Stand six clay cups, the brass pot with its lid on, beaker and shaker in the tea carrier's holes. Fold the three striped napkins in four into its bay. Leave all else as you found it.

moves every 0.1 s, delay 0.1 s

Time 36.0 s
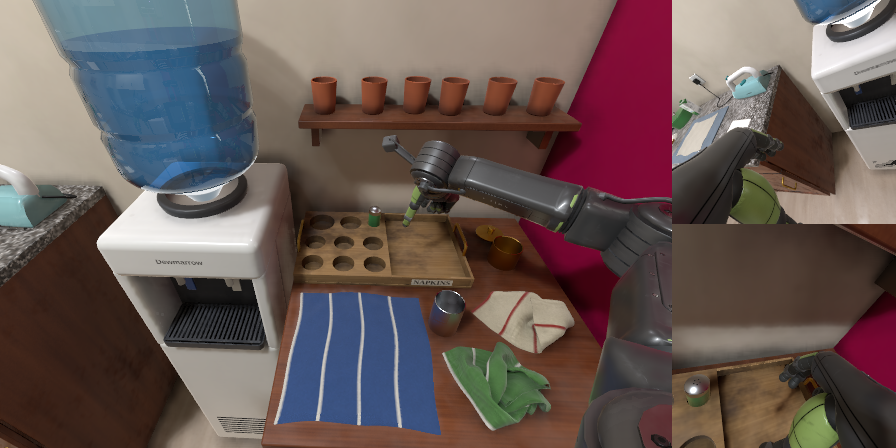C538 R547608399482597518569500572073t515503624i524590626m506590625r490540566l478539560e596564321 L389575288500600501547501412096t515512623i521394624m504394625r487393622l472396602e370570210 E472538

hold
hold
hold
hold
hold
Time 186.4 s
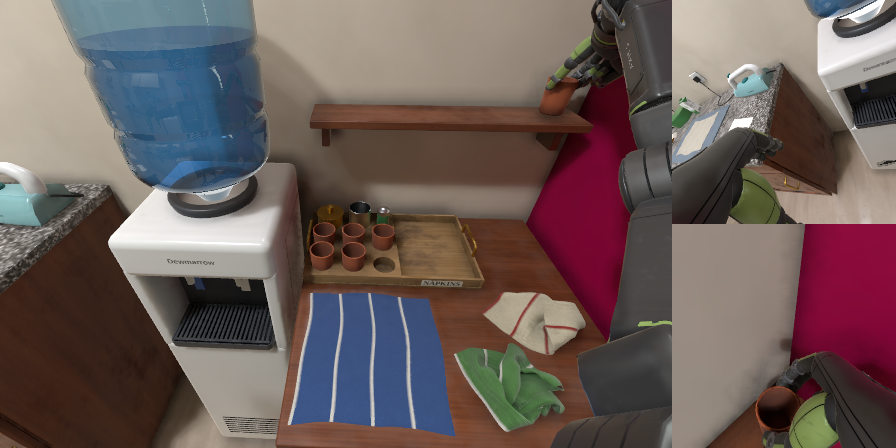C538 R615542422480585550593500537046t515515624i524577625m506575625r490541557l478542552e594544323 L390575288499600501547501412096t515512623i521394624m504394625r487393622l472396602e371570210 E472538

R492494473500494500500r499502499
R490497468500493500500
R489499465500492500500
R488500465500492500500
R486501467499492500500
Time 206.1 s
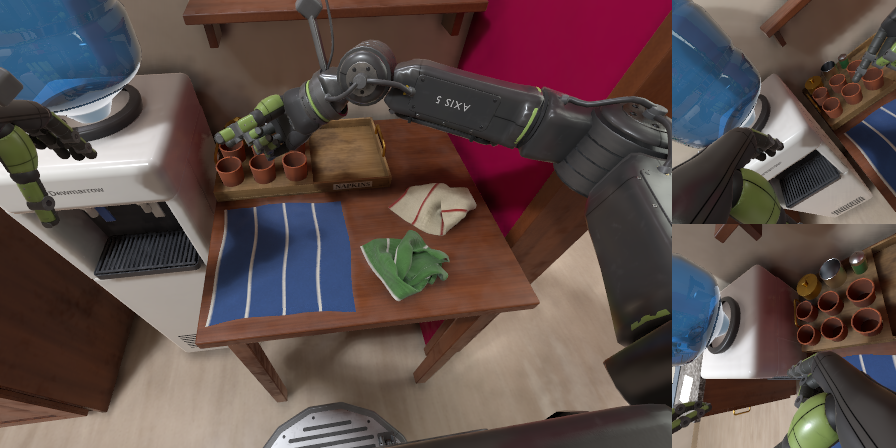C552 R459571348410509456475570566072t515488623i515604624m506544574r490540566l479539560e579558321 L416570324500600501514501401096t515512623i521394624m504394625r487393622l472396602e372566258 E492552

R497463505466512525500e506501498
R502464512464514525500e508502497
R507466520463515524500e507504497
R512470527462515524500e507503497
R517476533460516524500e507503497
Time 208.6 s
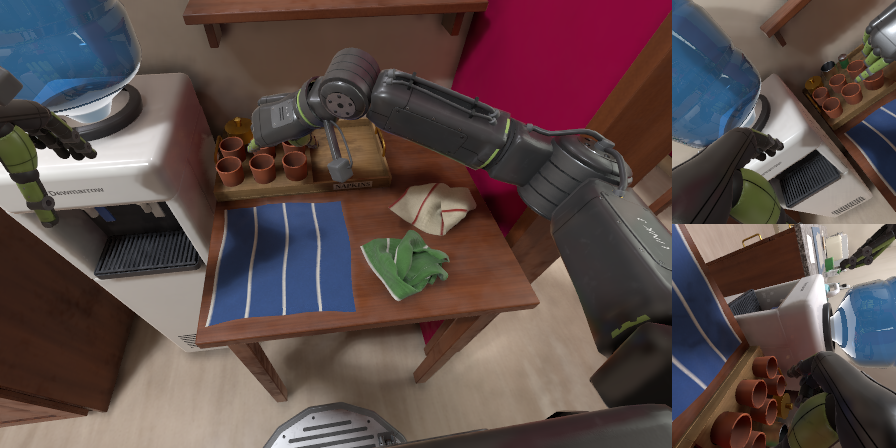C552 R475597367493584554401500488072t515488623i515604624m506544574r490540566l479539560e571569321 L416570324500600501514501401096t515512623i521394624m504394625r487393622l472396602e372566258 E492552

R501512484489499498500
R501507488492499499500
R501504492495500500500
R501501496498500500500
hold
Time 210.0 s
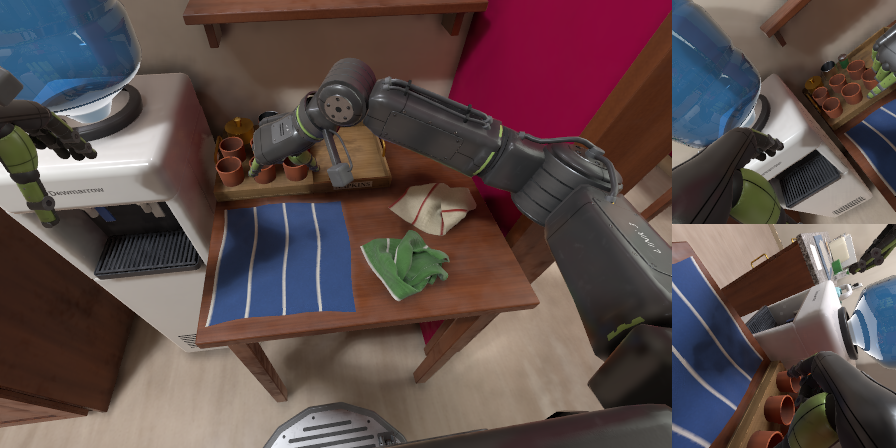C552 R476602361495591542401500487072t515488623i515604624m506544574r490540566l479539560e571571321 L416570324500600501514501401096t515512623i521394624m504394625r487393622l472396602e372566258 E492552

hold
Li499500500m500507500r500502500
Li497500500m500533494r500520501l501508504
Li495500500m501555473r501551487l503537506
Li495500500m502550457r502562457l507561486
Lm502527461r502541448l506552460
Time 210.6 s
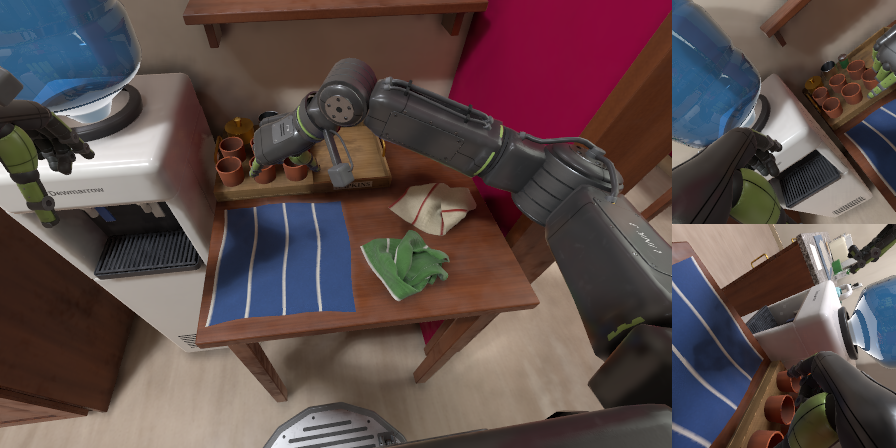C552 R476602361495591542401500487072t515488623i515604624m506544574r490540566l479539560e571571321 L416570324500600501514501401075t515512623i516395624m505449599r488447606l475436607e372566258 E492552

Ll504525456
Lm500502493l501504474
Lm500500495
Lr500500498
Lr500500498l500500498
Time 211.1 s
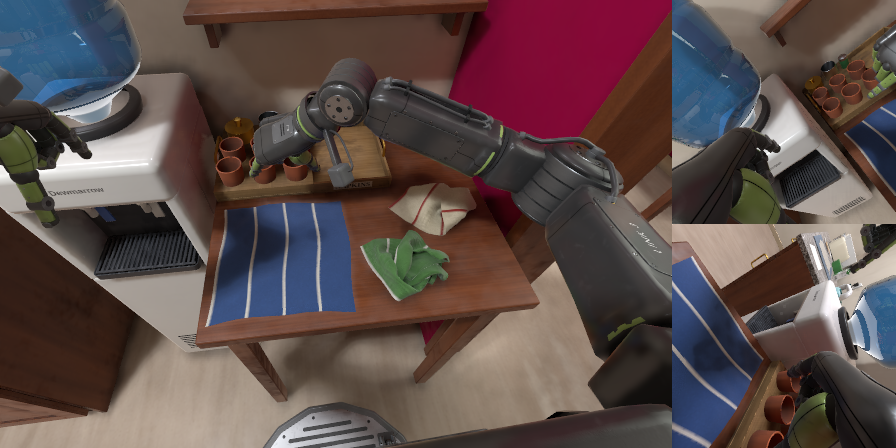C552 R475602361495591542401500487072t515488623i515604624m506544574r490540566l479539560e571571321 L416570324500600501514501401072t515512623i515395624m506456575r490460569l479461563e372566258 E492552

Lr500500498
Lr500500498l500500498
hold
Rt500501501i500501500 Lt500499500l500500498
R501500499 L503501498500502500500
Rt500502501i500499500 L506503497500504500500t500498501i500502501
R500501500 L510506496500508500500
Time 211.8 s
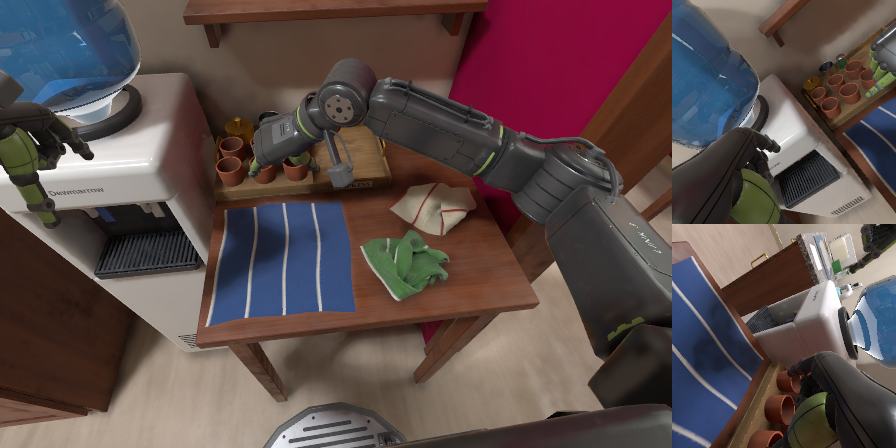C552 R475602361495591542401500487071t515489623i515604624m506544574r490540566l479539560e571571321 L417571324500600500511500401070t515511623i515395624m506456575r490460566l478461559e372566258 E492552

R500502500t500503501i500497501 L514509496500511500500t500497501i500504501
R500503500 L517513495500514500500
R500504500t500504501i500496501 L520515494500515500500t500496501i500503501
R500504501t500505501i500492502r500500499l500500499 L521516493501516500500t500493502i500506502m500500499
R501503501t500504500i500496500r500500499l499500500 L521516493500517500500t500496500i500504500
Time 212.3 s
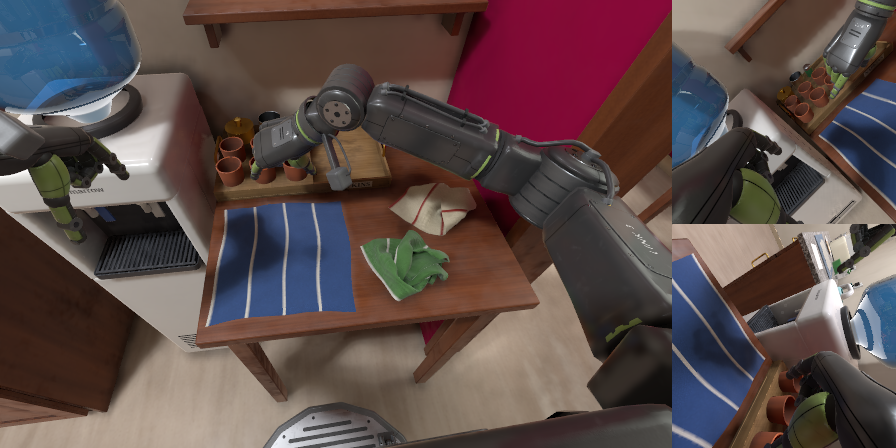C552 R475604362494591542401500487062t515494625i515598626m506544574r490540566l479539560e570572321 L426579322500600501486501401063t515506625i515400626m506456574r490460566l478461559e372570255 E492552

R501503500t500502501i500497501 L520515493500517500500t500490502i500511502m500500499r500499499
R501504500t500507501i500493501m500500497r500500498l500500498 L520515494500516499500t500500499i500499499m500500501r500499500
R500504501t500501500i500499500m500499500r500500501l501500500 L520516494500516499500t500499499i500495498m500500501
R500504501t500506500i500495500m500500499r500500499l501500499 L520516494500517500500r500500501
R500504500t500500499i500502499m500500502r500500501l500500501 L520516493500517500500t500498499i500494498
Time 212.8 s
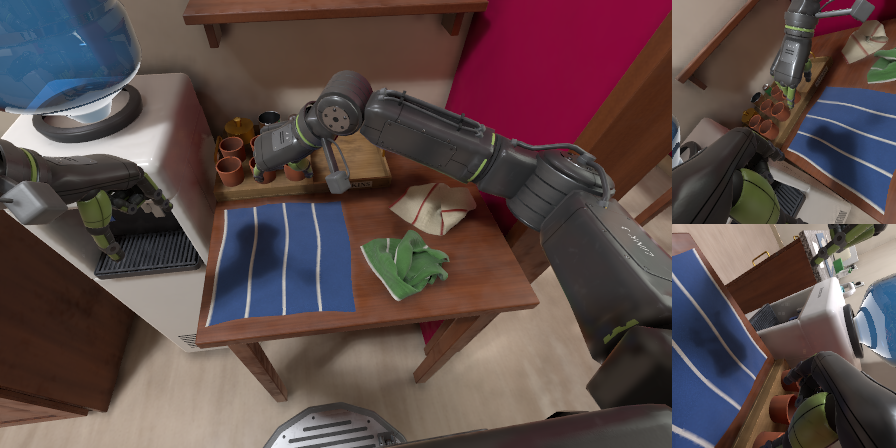C552 R474607363495591542401500487053t515500625i515592626m506543573r490540565l479539559e570573321 L436588319500600500456500410054t515501625i515408627m506456575r490459566l478461559e373574254 E492552

R500504500t500501499i500500499r500500501l500500501 L521516493500516500500t500496500i500501498
R500503500t500501499i500500499 L521516494500516500500i500502498
R501503500t500503500i500498500 L520515494500516500500t500494500i500498499m500500499r500500499
R500504501t500505500i500496500 L520516494500516500500t500477499i500514501m500500497r500500497l501499498
R500504501m500500499 L521516494500516500500t500496500i500503500m500501500r500501500l501500500
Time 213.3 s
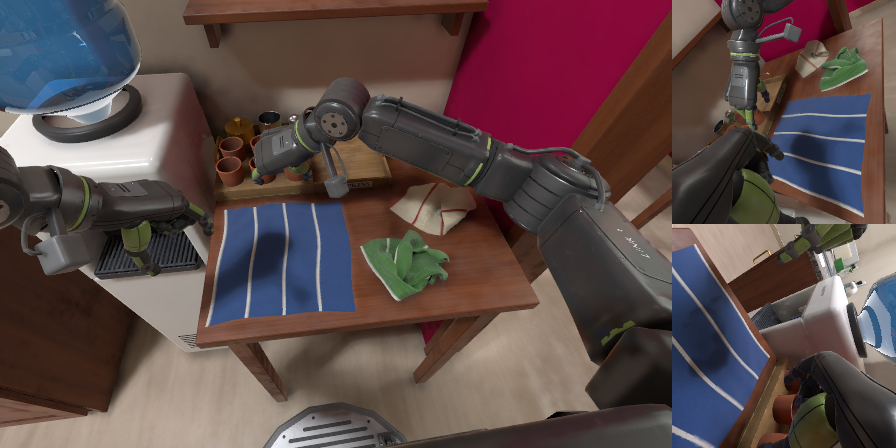C552 R474609363494591542401500487048t515503625i515590626m506544574r490540566l479539560e569575320 L446597316500600500431500428042t515490625i515410627m506456573r490460565l478461559e376580256 E492552

R500505501t500509500i500492500m500500497r500501498l500500498 L522517493500517499500t500498500i500500499m500500501r500500501
R499507501t500504500i500496500m501500500r500501500l501500500 L523517493500517499500t501490499i501508499m500500499r500500499l500500499
R498509501t500504500i500496500m500500501r500500501 L525518493500516500500t500501500i500500499m500500501r500500501l500500501
R498509502t500503500i500497500m500500501r500500501l500500501 L527518493500516500500t499502500i499501499m500500501r500500501
R499510503i500496500m500500501 L528518493500516500500i499501499
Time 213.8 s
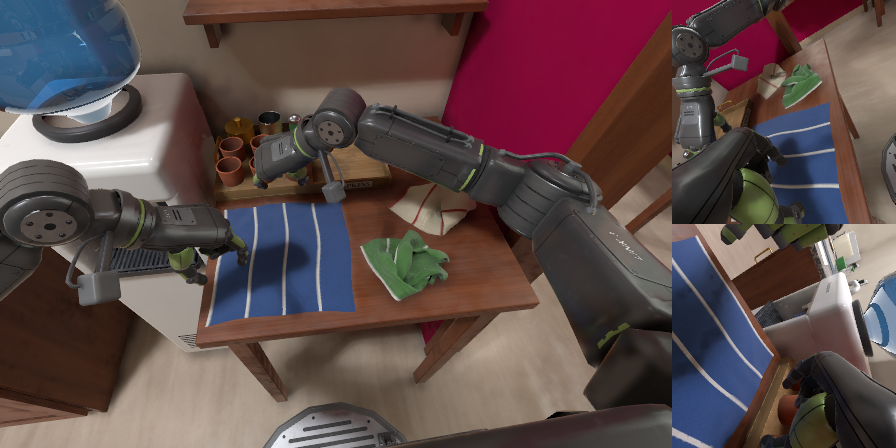C552 R473614364494591542401500487038t515511625i515583626m506544574r490540566l479539560e568577320 L459607312500600500412500453034t515485625i515416626m506457574r490460566l479461559e381588261 E492552

R499510503t500503500m499500500 L528519493501516500500t500499500
R498511503t500509499i500491499m500500498r500500498l500501498 L527519493501516500500t500498500i500505500
R498511502t500503500i500495500m500501500r500499500l501500500 L526519493500516500500t501494499i501506500m500500499r500500499l500500499
R498512502t500499500i500499500m500500501 L523519494500514500500t501480496i502519497m500500497r500500497l500499498
R499512501t500503500i500496500m500500501r499500500l500499500 L518519495500510500500t500496500i500505500m500500499r500500499l500499500
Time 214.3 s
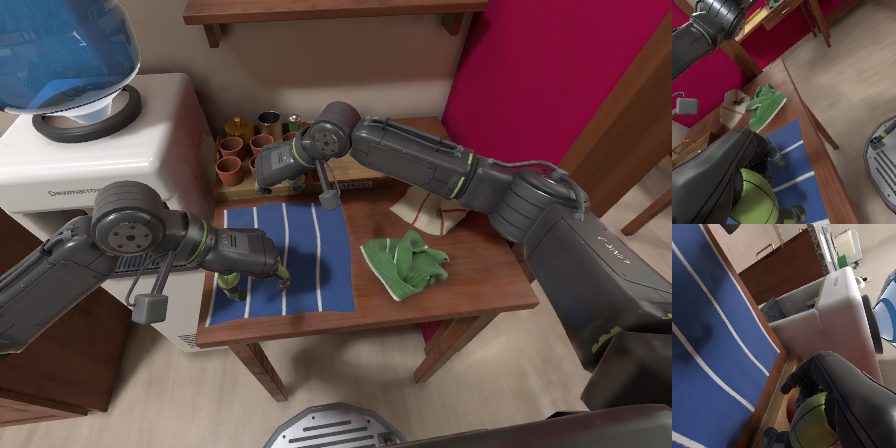C552 R471620366494591542401500487029t515516624i515576626m506544574r490540566l479539559e565580319 L473618309499600500402499480022t516478623i516427625m506457573r490460565l478461559e390596268 E492552

R500512500t500503500i500499500r500501500l500500501 L512518496500506499500t500489498i501512498m500500498r500500498l501500499
R500511500t500505499i500494499m500500499l500500499 L507516497500504499500t499508502i499493502m500500502r500500502l501500501
R500508499t500501500i500501500m500500501r500500501l500501500 L503511498i499494501
R500505499m500500501 L501506499l500500501
Rl500500501 Lt500503500
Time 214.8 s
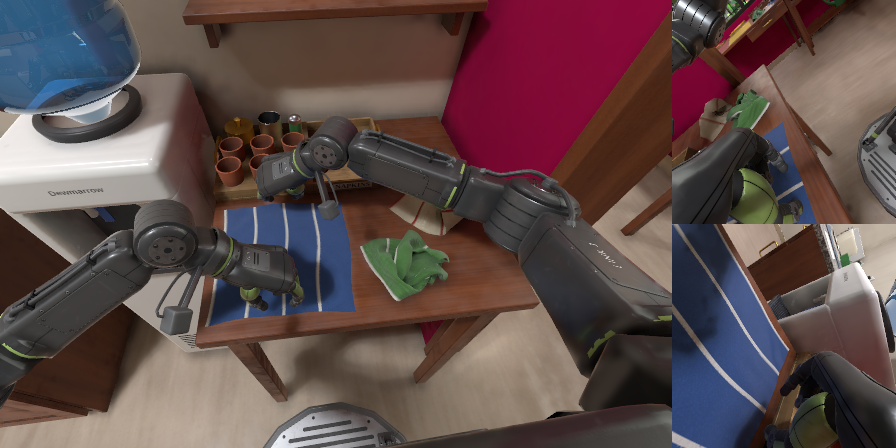C552 R471626366494591542401500487024t515520624i515574625m506543574r490540566l479539559e565583318 L476626308500600500401500487024t515480625i515426625m506457574r490460566l479461559e393599267 E492552

L500500499
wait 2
R501499500 L501500500
R501501500 L501501500
R501503499 L501503501
R500504498 L501504502
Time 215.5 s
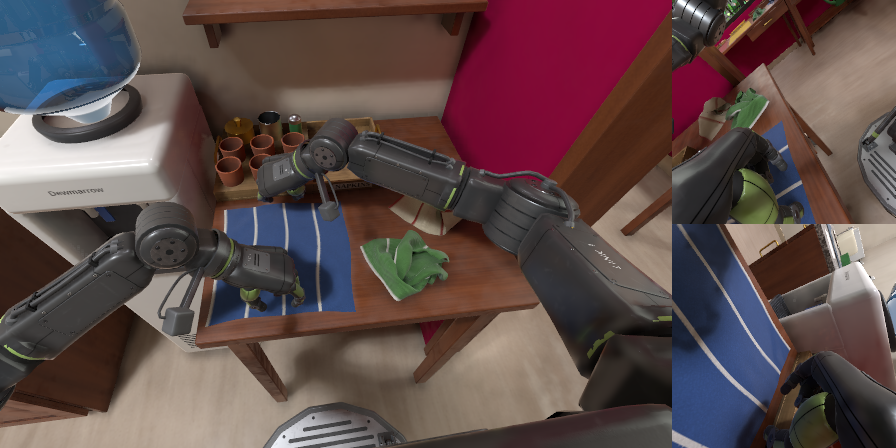C552 R471627367494591542401500487025t515519624i515575625m506544575r490540566l478539560e564583318 L476627308500600500401500487025t515481624i515425625m506457574r490460566l479461560e393599267 E492552

R500504499 L500504502
R500504499 L500504502
R500503499 L500503501
L501501500
R501499499 L501500500
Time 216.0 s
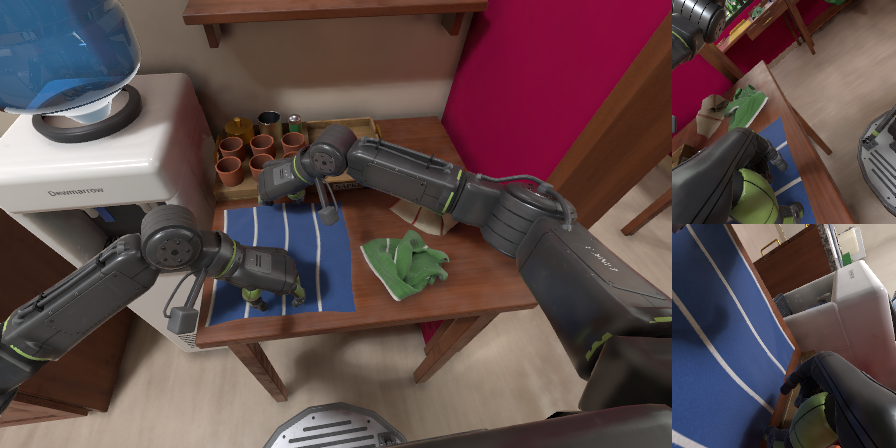C552 R471629366494591542401500487025t515519624i515575625m506544575r490540566l478539560e564584318 L476629310500600500401500487025t515481624i515425625m506457574r490460566l479461560e393600266 E492552

hold
R501499499
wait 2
R500500499 L500500499
R500501500 L500501499
R500502500 L501502499
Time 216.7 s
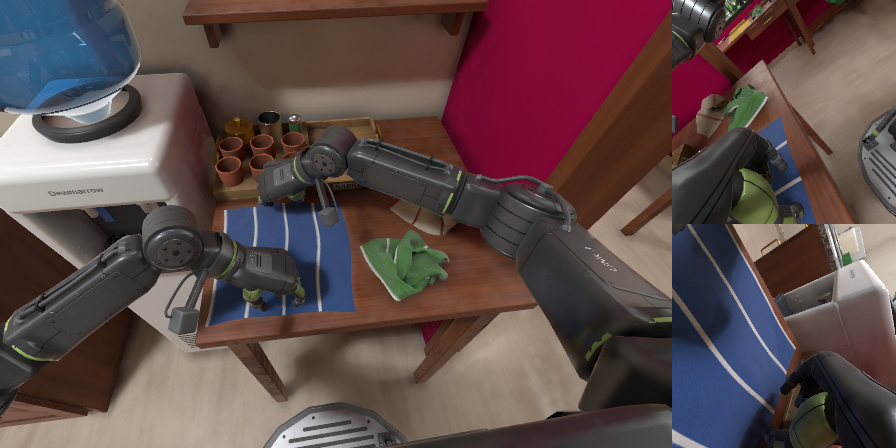C552 R471630367494591542401500487025t515519624i515575625m506544575r490540566l478539560e564584318 L476630310500600500401500487025t515481624i515425625m506457574r490460566l479461560e393600266 E492552

R501501500 L501502499
R501501501 L501502499
R501502501 L500502499
R500502500
R500502500
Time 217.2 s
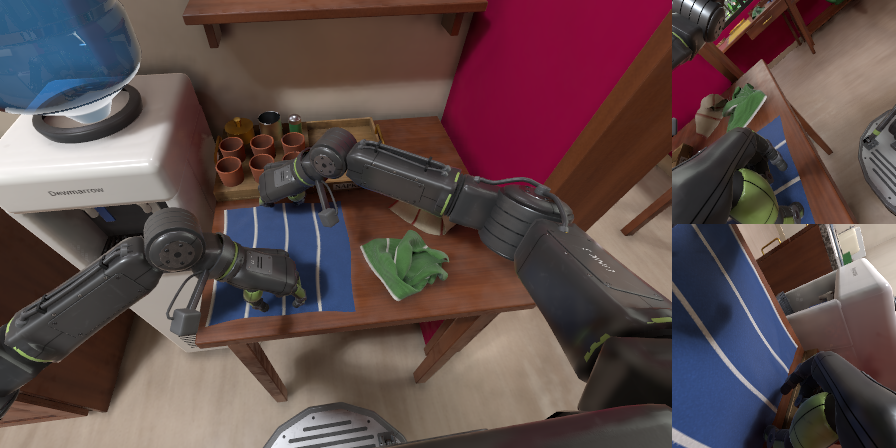C552 R471631367494591542401500487025t515519624i515575625m506544575r490540566l478539560e563585318 L476631310500600500401500487025t515481624i515426625m506457574r490460566l479461560e393600266 E492552

R500502501
hold
R501501500
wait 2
Rt500506499i500495499m500500499r500500499l500500499 Lt501494499i501505499
R501502500t501517497i502484497m500500497r500500497l500500498 Lt502483497i502516497m500500497r500500497l500500498
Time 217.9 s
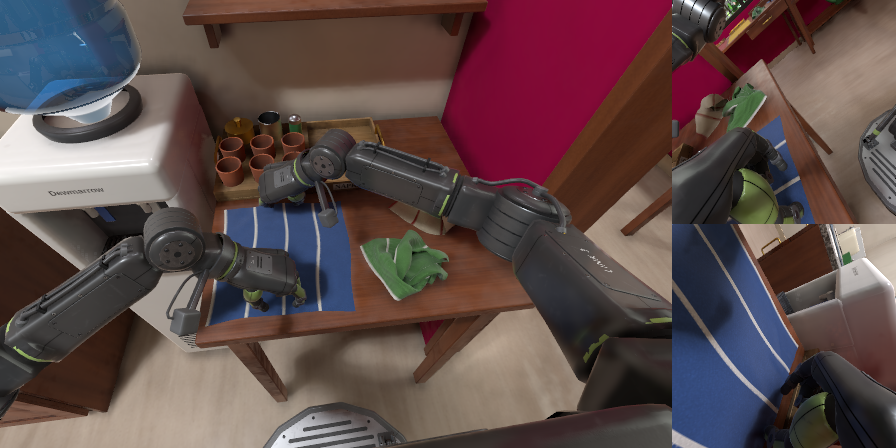C552 R470632368494590542401500487024t515520624i515574625m506544574r490540566l478539560e563585318 L476631310500600500401500487024t515480624i515426625m506457574r490460566l479461560e393600266 E492552

Rt502526493i503474493l501500497 Lt502473493i503525493
R502502500t502521494m500500497r500500497l501501497 L501502499t502476493i503523493m500500497r500500497l501500497
Rt500506499i500494499m500500497r500500497 Lt501490498i501508498m500500497r500500497
Rt499492504i498508504m500500497r500500497l501501498 Lt498521505i497479505m500500502r500500502l500500502
R501499499t499487505i498513505m500500497r500500497l500500498 L501499499t498525505i496476505m500500502r500500502l500500502
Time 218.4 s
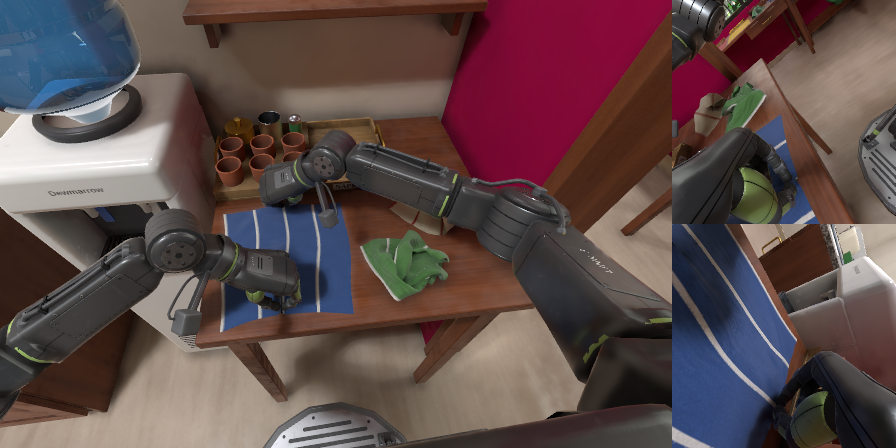C552 R471632368494591542401500487000t516540621i517554621m506544569r490540562l479540556e563585317 L476631310500600500401500487000t516462621i517442622m506457570r490460563l479461557e393601266 E492552

Rt499490504i498510504r500501498l500500498 Lt498525504i497478504
Rt500495502i499506502m500500501r500501501l500500501 Lt499517501i498487501m500500502r500500502l500500501
Rt501500500i499503501m500500503r500500503l500500503 Lt500513500i499491500
Ri500502501m500500504r500500503l500499503
Li500495500
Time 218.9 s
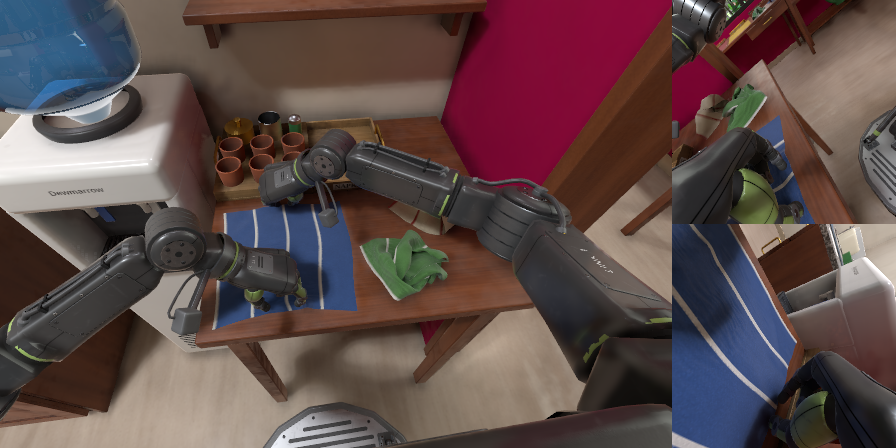C552 R470632368494590542401500487006t515531624i516561625m506543571r490540563l478540557e563585318 L476631310501600500401501487027t515481624i514423626m506457574r490460566l478461559e393601267 E492552

Rt501491501i500509501m500500502r500500502l501500501 Li500497500
Ri499511501 Lt500505501i500501500
Rt500492500l500500501 Lt500503501i500502500
Rt501505500i500497500 Lt500502501i500503500
Lt500501500i500504500
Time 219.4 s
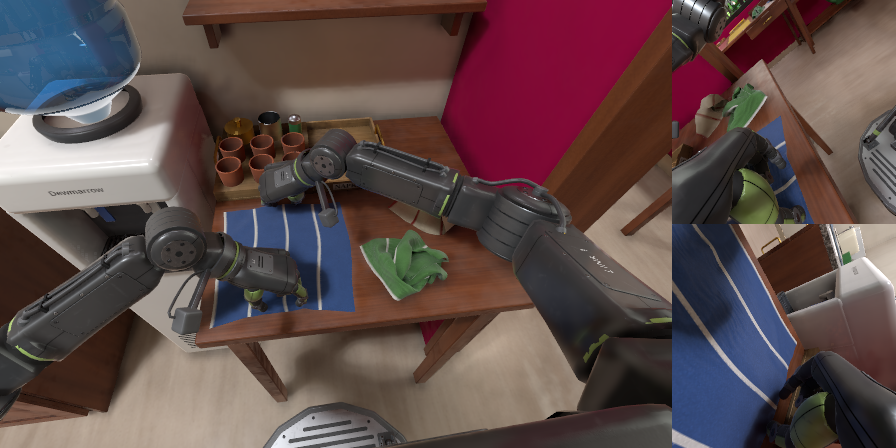C552 R470632368494590542401500487016t515525624i515567625m507544572r490540565l478539558e563585318 L476630310500600500401500487030t515484625i514423626m506457574r490460566l478461559e393601267 E492552

L499502499t500500501i500505500
Lt501499500i501504500
Lt501498500i501504500
Lt500498500i500502500
Rt501493500i500507500 L500501499t500497500
Lt500496500
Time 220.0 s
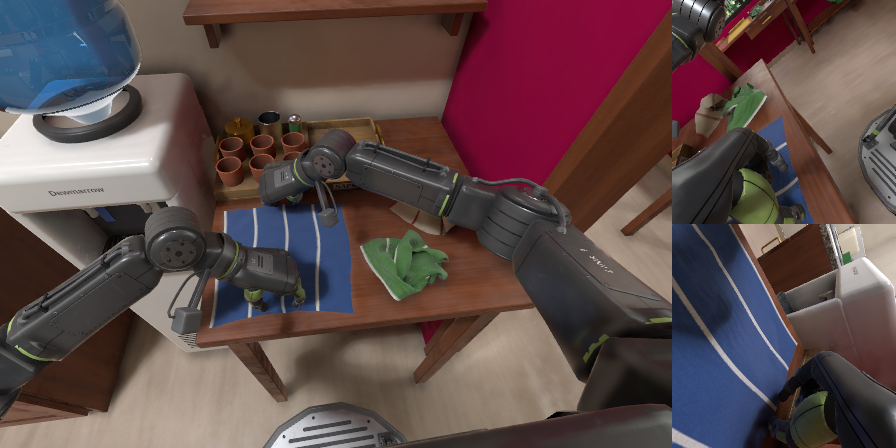C552 R470632368494590542401500487009t514530625i515564625m507543572r490540565l478539558e563585318 L476630310500600500401500487026t515483625i515427626m506457574r490460566l478461559e393600267 E492552

hold
Lt500496499
Rt501503500i500498501 L500502499t501496499
Rt501507500i500494501 Li500501499
Lt501498500
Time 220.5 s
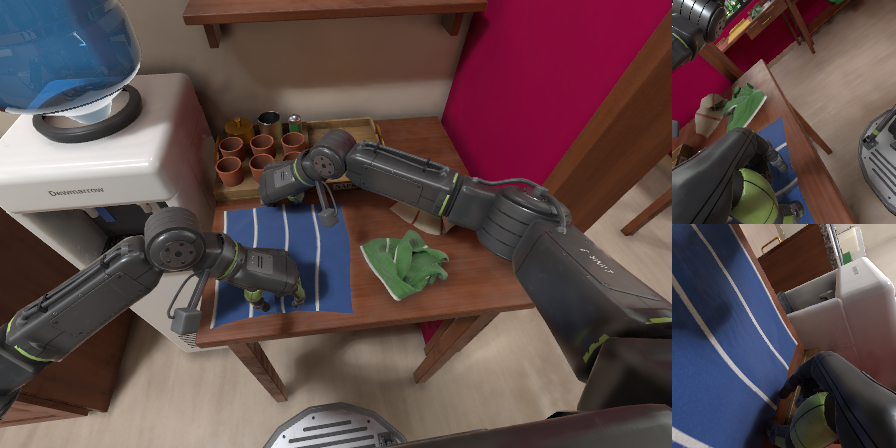C552 R470632368494590542401500487015t514526624i515567625m507543572r490540565l478539558e563585318 L476630310500600500401500487021t515478624i515428626m506457574r490460566l478461559e393601267 E492552

L500501500
hold
Rt500491500i500506499 L501502499
hold
R502502500
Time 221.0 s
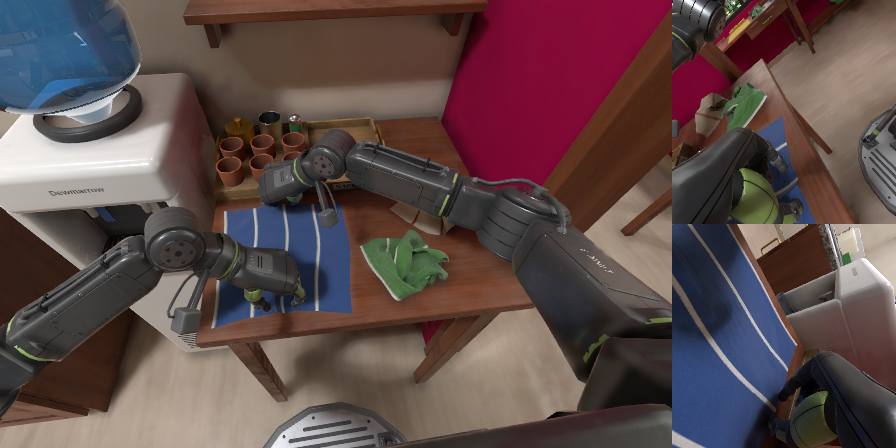C552 R470632368494590542401499487012t515528624i515566625m507544572r490540565l478539558e563585318 L476631310500600500401500487020t515478624i515429625m506457574r490460566l478461559e393600267 E492552

Lt500501500
L501501499
Li500499501
hold
L500502499
hold
Li500498500
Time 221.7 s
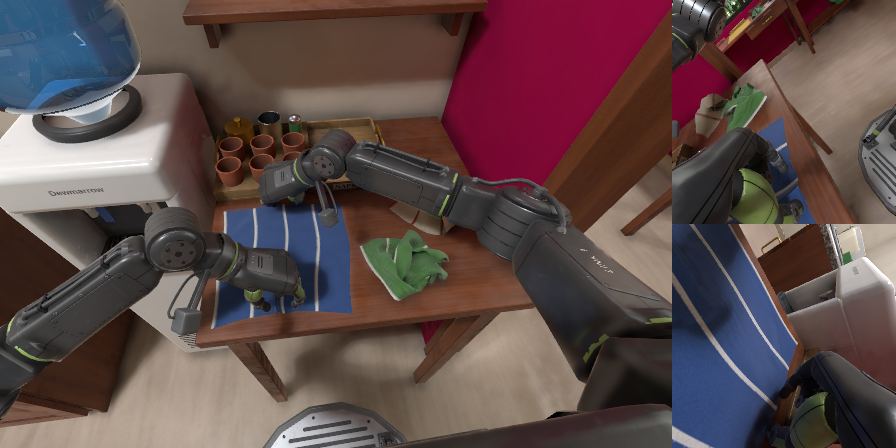C552 R471632368494590542401500487018t514523624i515568625m507544572r490540565l478539558e563585318 L476631310500600500401500487021t515478624i515429625m506457574r490460566l478461559e393601267 E492552

L500501499
hold
L500502499t500501501
hold
hold
hold
L500502500
L500501500
Lt500502500i500501500
L500502499
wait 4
Lt499502500
hold
hold
hold
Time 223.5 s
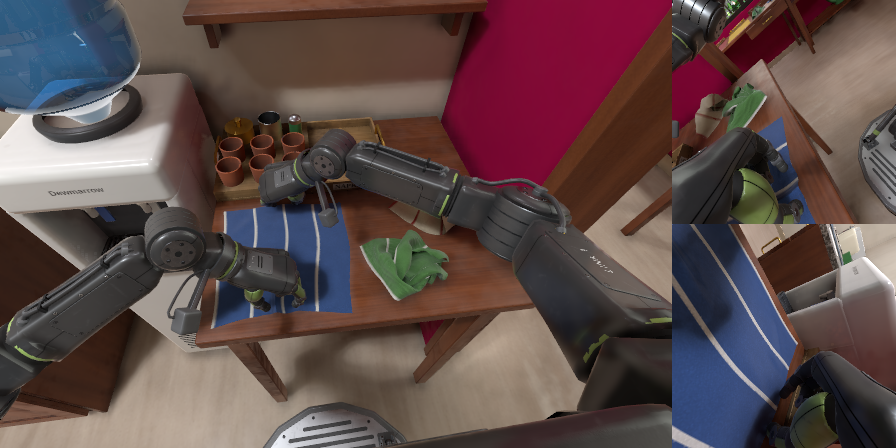C552 R471632368494590542401500487018t514523624i515569625m507544572r490540565l478539558e563585318 L476630310500600500401500487021t515479625i515428626m506457574r490460566l478461559e393601267 E492552

hold
Li499500500
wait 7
Lt500502501i501500501
hold
hold
hold
hold
Li500499499
hold
hold
hold
hold
L500501499t500502499
hold
hold
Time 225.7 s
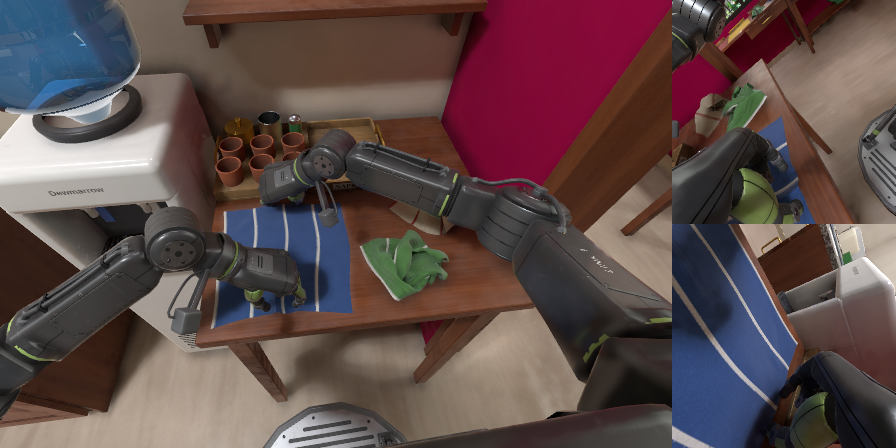C552 R470632368494590542401500487018t514523624i515569625m507544572r490540565l478539558e563585318 L476631310500600500401500487022t515479624i515427625m506457574r490460566l478461559e393600267 E492552

L500502499i500501500
hold
Li499500501
hold
Lt500501501
Lt500500501
L499502500t500499501
hold
L500501500
hold
Rt501509500i500493500 L500502500i500500499
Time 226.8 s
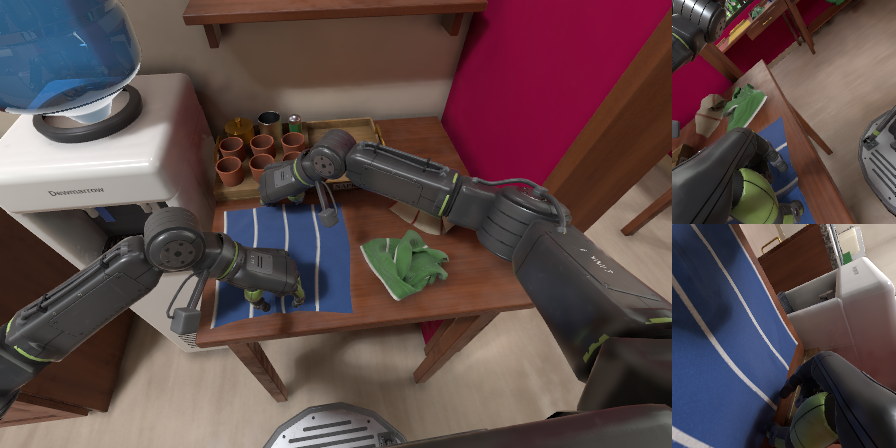C552 R471632368494590542401500487018t514523624i515569625m507544572r490540565l478539558e563585318 L476630310500600500401500487022t515479625i515428626m506457574r490460566l478461559e393600267 E492552

hold
hold
L500501499t500499499
hold
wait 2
L500501500
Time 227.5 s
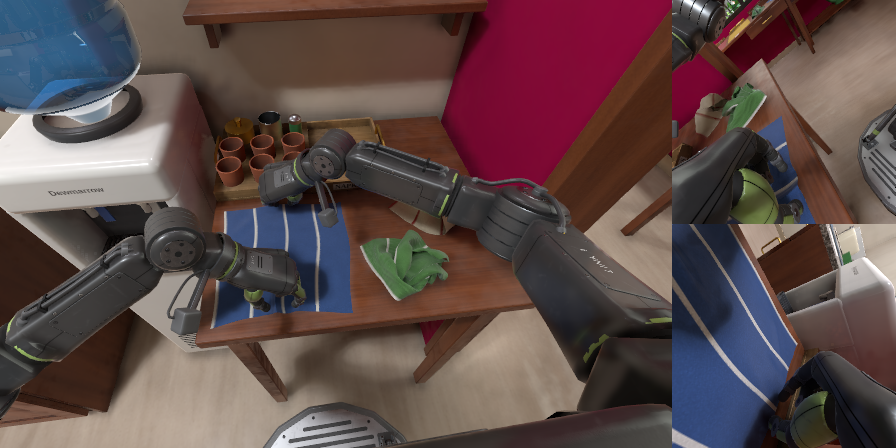C552 R470632368494590542401500487008t514531624i515564625m507543572r490540565l478539558e563585318 L476631310500600500401500487021t515479624i515428625m506457574r490460566l478461559e393600267 E492552

Li500500501
L501502499t499500501
hold
L500502499
L500502500
L500501500
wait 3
L500502499
Li500499499
hold
Lt500501499
L501501500
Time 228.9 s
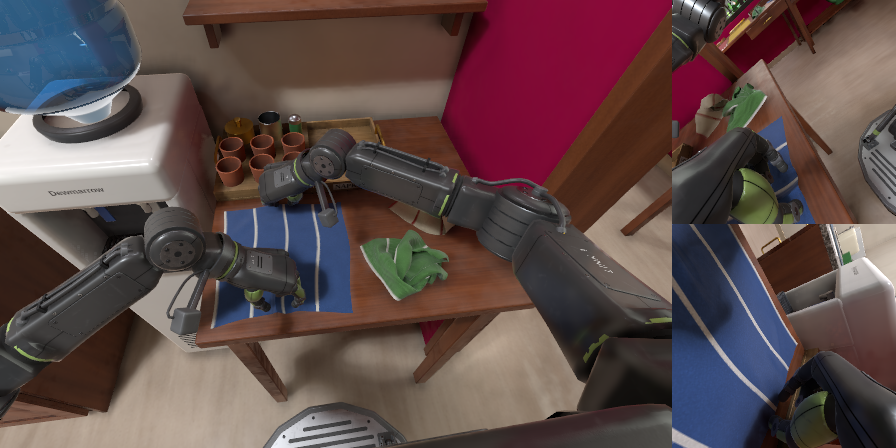C552 R470632368494590542401500487008t514531624i515564625m507543572r490540565l478539558e563585318 L476631310500600500401500487021t515478624i515427625m506457574r490460566l478461559e393600267 E492552

hold
Li500500501
L500501499
hold
L500502499
Lt500500501
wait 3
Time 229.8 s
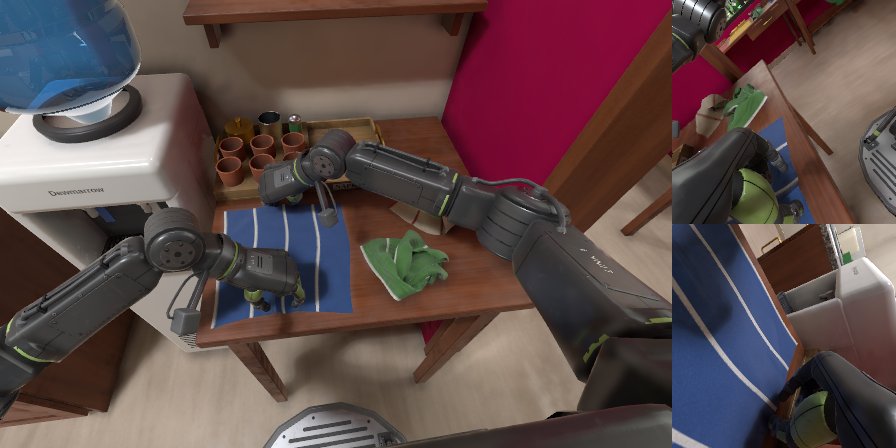C552 R470632368494590542401500487008t514531624i515564625m507543572r490540565l478539558e563585318 L476630310500600500401500487021t515479624i515428626m506457574r490460566l478461559e393600267 E492552

L500501499
hold
hold
hold
L500502499i499500500
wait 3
L500501500
hold
hold
Lt500501500i500500499
hold
L500502499
hold
Li500500501
hold
Lt500502500
L501501500
hold
L500501499
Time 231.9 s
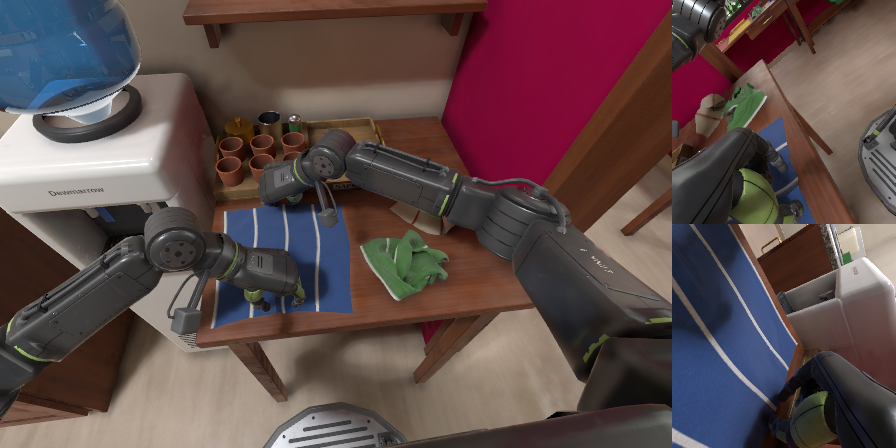C552 R470632368494590542401500487008t514531624i515564625m507543572r490540565l478539558e563585318 L476630310500600500401500487022t515479624i515429625m506457574r490460566l478461559e393601267 E492552

L500502499i500499500
hold
hold
L500501499i500498500
hold
hold
hold
L500502499t500500501
hold
hold
hold
L500501500i500501500
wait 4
L500502499t499501500
hold
hold
L500501499
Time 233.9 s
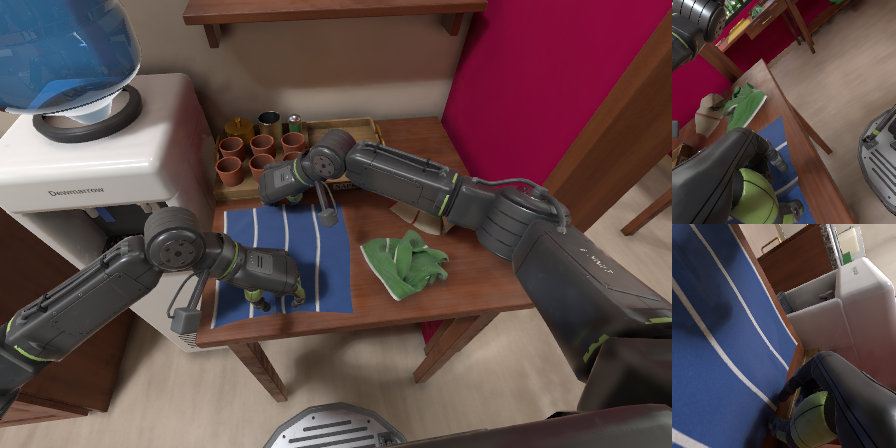C552 R470632368494590542401500487008t514531624i515564625m507543572r490540565l478539558e563585318 L476630310500600500401500487021t515478625i515428625m506457574r490460566l478461559e393600267 E492552

hold
Lt500502499
hold
L501502500
hold
L500501499
Lt500499501
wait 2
L500502500
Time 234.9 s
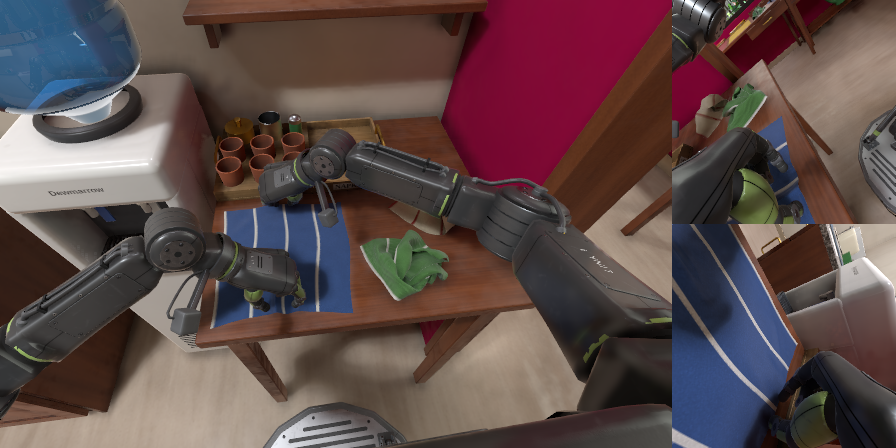C552 R470632368494590542401500487007t514531624i515563625m507543572r490540565l478539558e563585318 L476630310500600500401500487022t515479624i515428625m506457574r490460566l478461559e393600267 E492552

hold
hold
L500501499
Lt500499500
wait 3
L501502499
hold
hold
L500501500
hold
Li499500501
hold
hold
L500502499
Li500499500
hold
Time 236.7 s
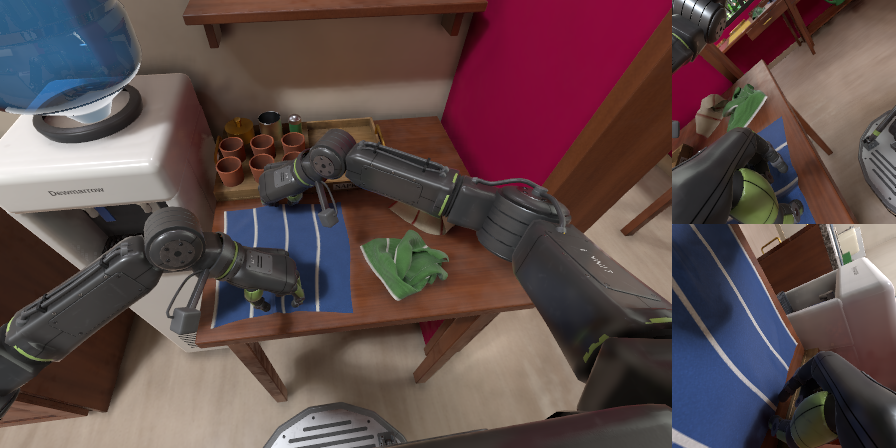C552 R470632368494590542401500487007t514531624i515563625m507543572r490540565l478539558e563585318 L476630310501600500401501487021t515478624i515428626m506457574r490460566l478461559e393600266 E492552

Li500499499
L500501500
hold
L501501499
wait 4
L501502500
Lt500501500
L500501499i500501501
hold
hold
L500502499i501500500
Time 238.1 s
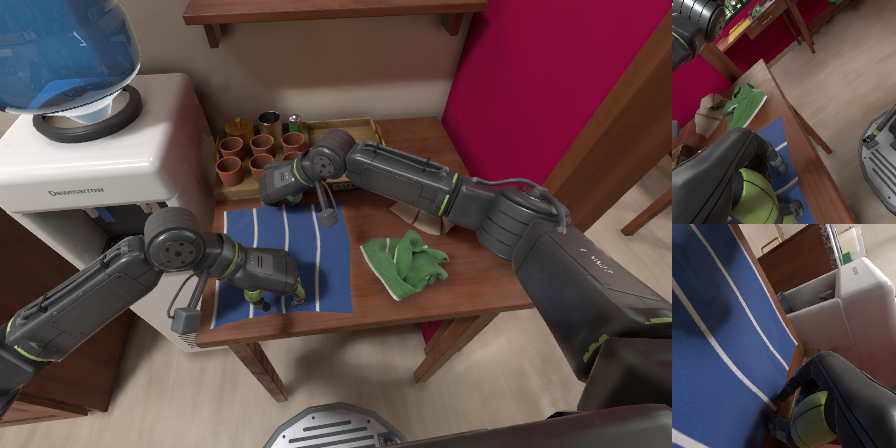C552 R470632368494590542401500487007t514531624i515563625m507543572r490540565l478539558e563585318 L476630310501600500401501487022t515479624i515428626m506457574r490460566l478461559e393600267 E492552

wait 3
L500501499
hold
hold
L500502499
hold
Li499500499
L500501499
Lt499500500
hold
hold
L501502500t500500501i500500501
hold
hold
L500502499
L500501499
hold
Lt500500499
hold
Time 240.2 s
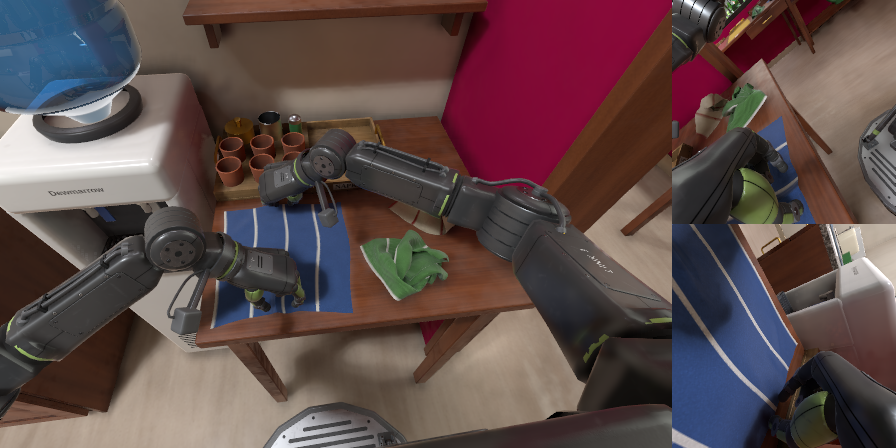C552 R470632368494590542401500487007t514531624i515563625m507543572r490540565l478539558e563585318 L476631310500600500401500487022t515479624i515428625m506457574r490460566l478461559e393600267 E492552

Li500500499
L500502499
hold
hold
hold
hold
Lt500501501i500500501
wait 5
L500501500
hold
hold
hold
L500502499
Lt500502500
hold
hold
L500501499
hold
Li500499499
L500502499
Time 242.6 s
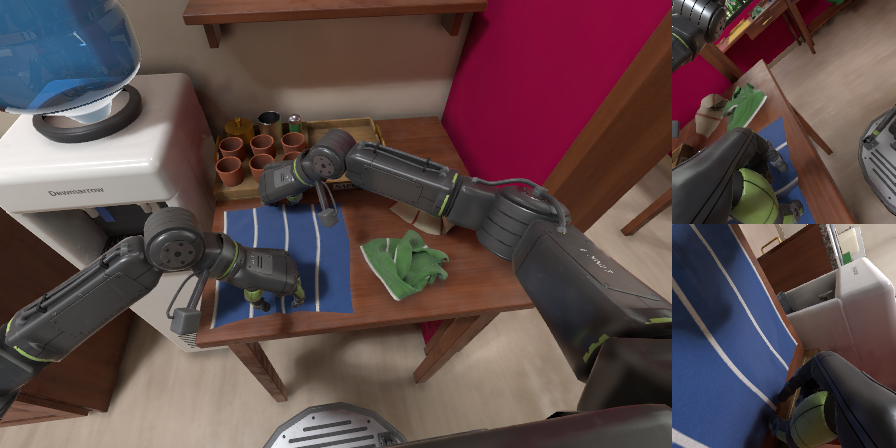C552 R470632368494590542401500487007t514531624i515563625m507543572r490540565l478539558e563585318 L476630310500600500401500487022t515479624i515428625m506457574r490460566l478461559e393600266 E492552

hold
hold
Li500500501
hold
hold
Li500501500
L500501500
hold
L500502499
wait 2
L500501499
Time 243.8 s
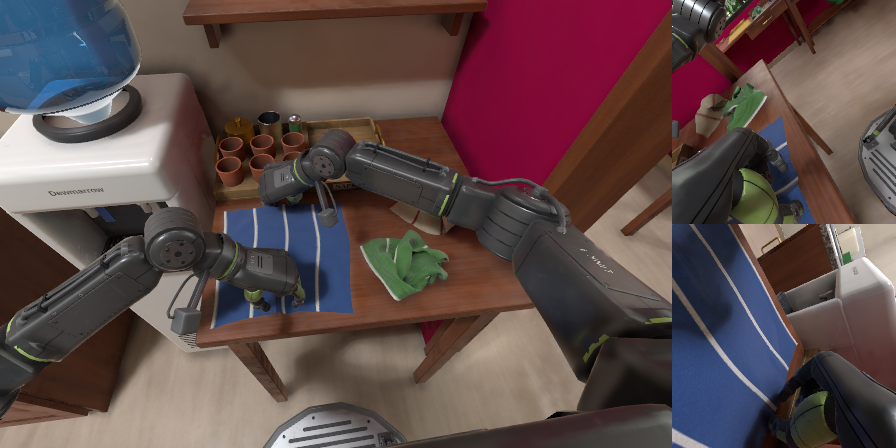C552 R470632368494590542401500487007t514531624i515563625m507543572r490540565l478539558e563585318 L476631310500600500401500487022t515479624i515428625m506457574r490460566l478461559e393600267 E492552

hold
hold
L500502499
hold
hold
Li499500500
hold
L500501499
hold
Lt501501500
L500502500
hold
hold
L500501499
Li501500500
hold
L500502499
Lt500500501
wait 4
L500501499
Lt500501499
hold
hold
L500502499i499500500
hold
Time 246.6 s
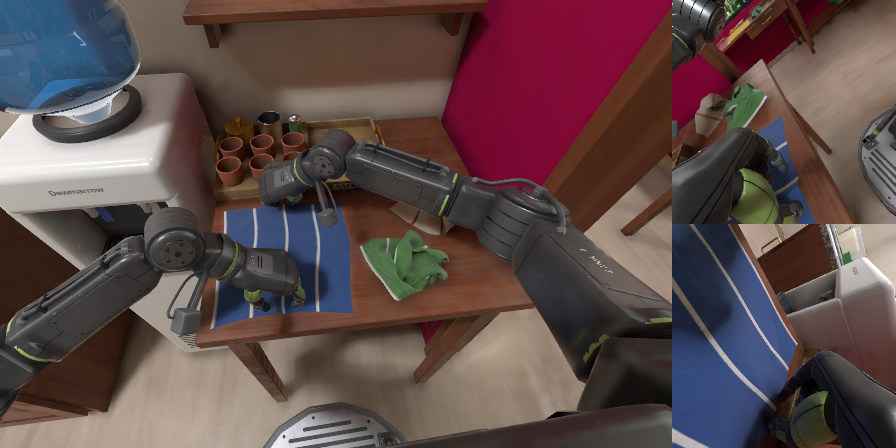C552 R470632368494590542401500487007t514531624i515563625m507543572r490540565l478539558e563585318 L476631310501600500401501487022t515479624i515428625m506457574r490460566l478461559e393600266 E492552

hold
hold
Lt501500501
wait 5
L501501500
hold
L500502499
L500502499
hold
L500501499
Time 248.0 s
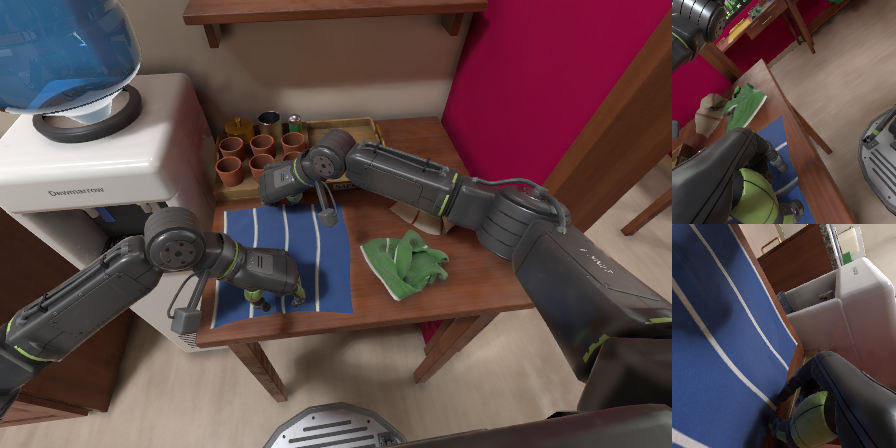C552 R470632368494590542401500487007t514531624i515563625m507543572r490540565l478539558e563585318 L476630310500600500401500487022t515479624i515428626m506457574r490460566l478461559e393600267 E492552

hold
hold
hold
L500502499i501500500
hold
hold
Lt500501500
hold
L500501499
Li499500501
hold
L500502499
hold
L500502500i500499500
hold
Li500499499
L500501499
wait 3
L500502500
hold
hold
L501501499
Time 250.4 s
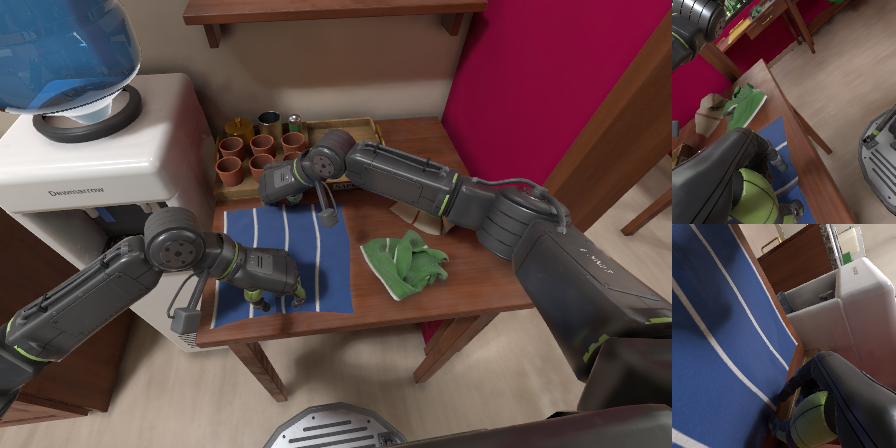C552 R470632368494590542401500487007t514531624i515563625m507543572r490540565l478539558e563585318 L476630310500600500401500487022t515479624i515427625m506457574r490460566l478461559e393600267 E492552

hold
hold
Li500500501
L500502499
hold
Li499500500
L500501499t499500500
hold
L500502500
hold
hold
L500501500
hold
Lt500499500
hold
L500502500i500499499
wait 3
L501501499
Li500501501
hold
hold
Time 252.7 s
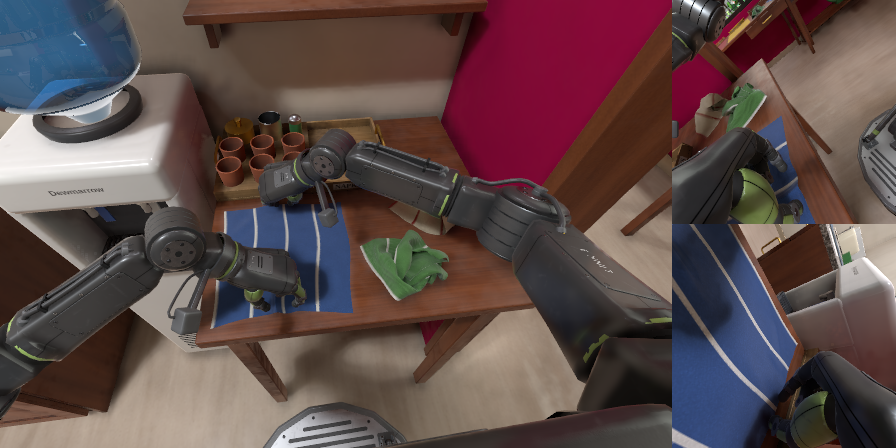C552 R470632368494590542401500487007t514531624i515563625m507543572r490540565l478539558e563585318 L476630310500600500401500487021t515479624i515428625m506457574r490460566l478461559e393600267 E492552

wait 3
L500502499
hold
hold
L500501499
Li501499500
hold
hold
Lt501500500
L500502500
hold
hold
L501501499i499500500
hold
hold
L500502499
Lt500500501
L500501499
hold
Lt500501500
